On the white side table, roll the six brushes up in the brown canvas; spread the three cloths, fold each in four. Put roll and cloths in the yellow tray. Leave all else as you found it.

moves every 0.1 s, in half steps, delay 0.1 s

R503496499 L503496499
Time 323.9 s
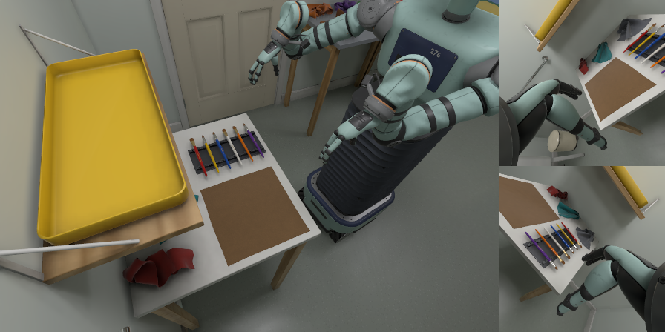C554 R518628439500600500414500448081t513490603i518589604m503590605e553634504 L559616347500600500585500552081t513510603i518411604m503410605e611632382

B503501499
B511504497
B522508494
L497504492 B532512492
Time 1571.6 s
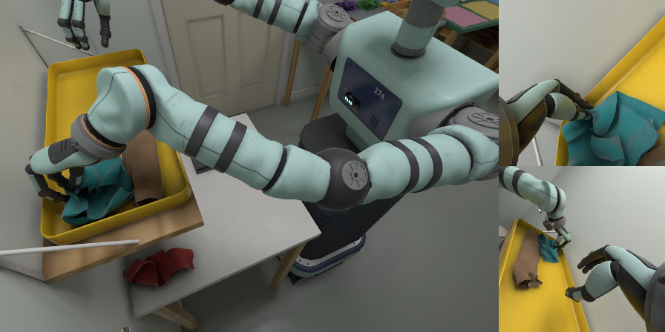C554 R432559360490591461478459411040t513513604i517565606m503566605e487561443 L433585298473595488587530539000t511467606i522460605m501458607e535574298

hold
hold
hold
hold
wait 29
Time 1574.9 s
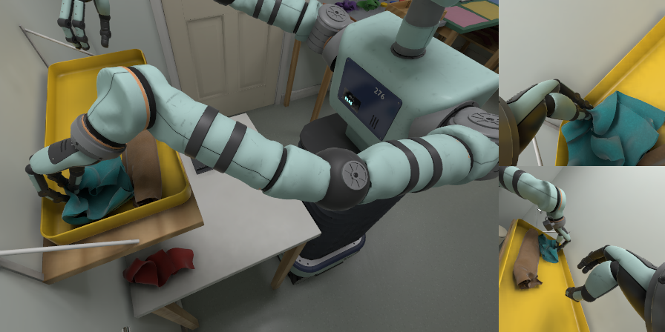C554 R432559360490591461478459411040t513513604i517565606m503566605e487561443 L433585298473595488587530539000t511467606i522460605m501458607e535574298

hold
hold
hold
hold
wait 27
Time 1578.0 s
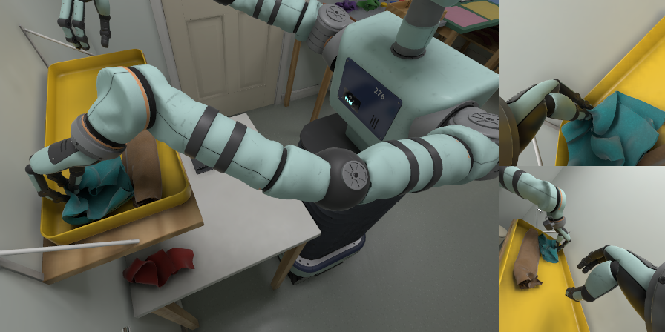C554 R432559360490591461478459411040t513513604i517565606m503566605e487561443 L433585298473595488587530539000t511467606i522460605m501458607e535574298

L507498499
L509498500t503479493i495507497m503508495
L511498501t502490497i496501499m502502497
L510496503t502495498i497499500m502501498
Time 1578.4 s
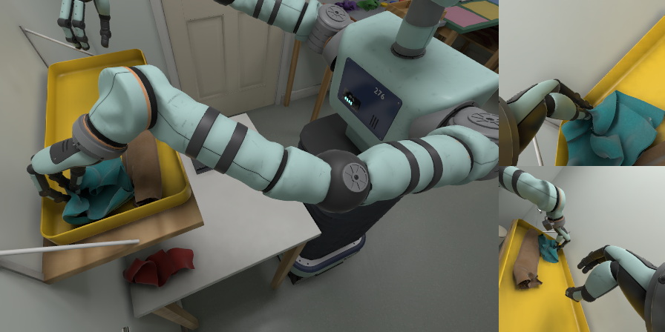C554 R432559360490591461478459411040t513513604i517565606m503566605e487561443 L434585298473595488587530539000t511467606i521459605m502457607e535574298

L510496503t502502499i498493501m501496498
L512496504t504497498i498497500m501501498
L513498502t504501498i498492499m501496498
L510498503t504498498i499495498m501499499
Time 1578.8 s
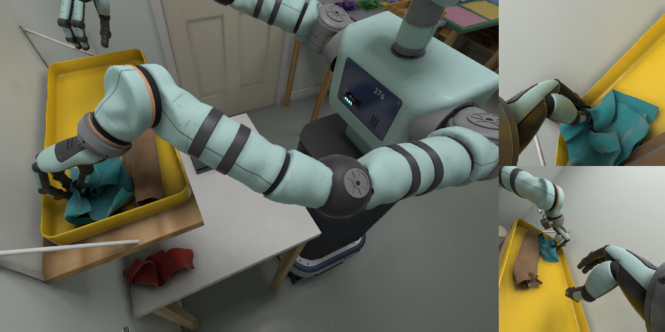C554 R432559360490591461478459411040t513513604i517565606m503566605e487561443 L435585299473595488587530539000t511468605i518456606m503455605e536575296

L508498502t504504498i499487497m501493499
L508496502t502511499i499483497m500489500
L509492500t500512500i500488500
L509486500t498508501i501497502
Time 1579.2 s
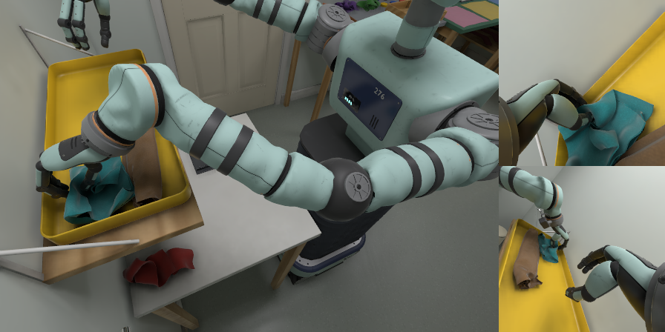C554 R432559360490591461478459411040t513513604i517565606m503566605e487561443 L436585299473595488587530539017t515473603i516442603m504446604e536576295

L506476501
L506470501t499496500i501498501m500501500
L506466501t499500501i500502501m500500501
L507462499i500502500
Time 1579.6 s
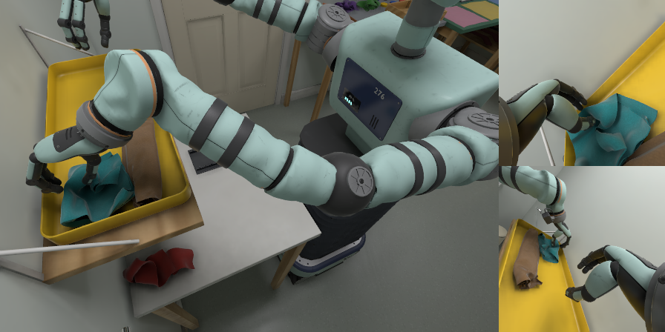C554 R432559360490591461478459411040t513513604i517565606m503566605e487561443 L436580299473595488587530539023t513477604i518440605m504443605e536573296

L509464500
L508466502t500501500
L511468501501500498500
L516470499502500496500
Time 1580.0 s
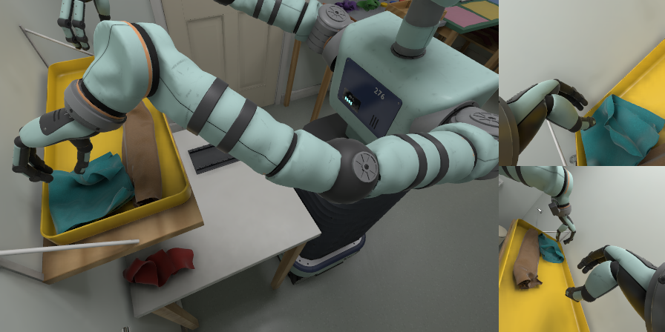C554 R432559360490591461478459411040t513513604i517565606m503566605e487561443 L437572300473596488587529539024t513479605i517442605m504443606e536569298

L520472496503500495500
L522472496504500493500
L525474495504500491500
L525474495505500489500
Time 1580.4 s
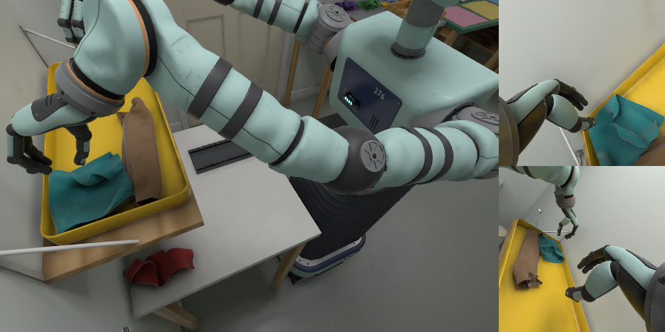C554 R432559360490591461478459411040t513513604i517565606m503566605e487561443 L440567299478597490589524540024t513479604i517442605m504443606e536564300

L522480496504500491500
L519486498503500495500
hold
L507496499
